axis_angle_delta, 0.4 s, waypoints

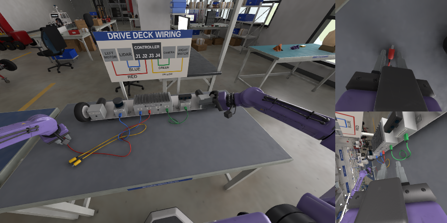R 565 -276 991, 52 69 -50, 0 -59 -81, 27. L 581 518 819, 28 25 -93, 66 -75 0, 30. Base. Camera 132 -13 1378, 72 -12 -68, -16 -99 0

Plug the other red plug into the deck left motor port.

right position: 0.0 0.0 0.0
left position: -0.1 0.0 -0.3; rotation: -0.42 -0.89 -0.16 0.1
base: 0.0 0.0 0.0
